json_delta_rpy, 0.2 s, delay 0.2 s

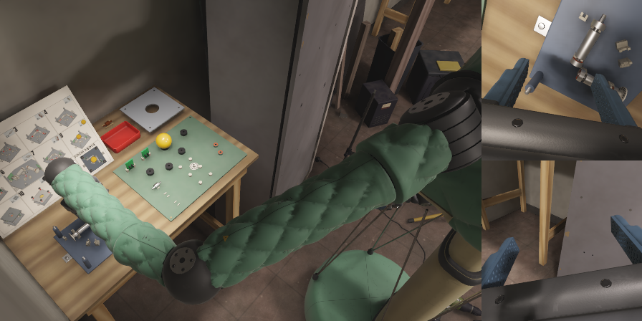R 243 -120 693, 80 58 -14, 59 -73 34, 110. L 729 747 943, 0 -17 -99, -31 94 -16, 75. Base. Camera -17 894 1983, 44 -45 -78, -69 -72 3

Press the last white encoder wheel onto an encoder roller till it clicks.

{"left": {"position": {"x": -5.1, "y": -48.0, "z": -3.4}, "rotation": {"roll": -7.4, "pitch": 4.3, "yaw": 9.9}, "grip": 0.37}}
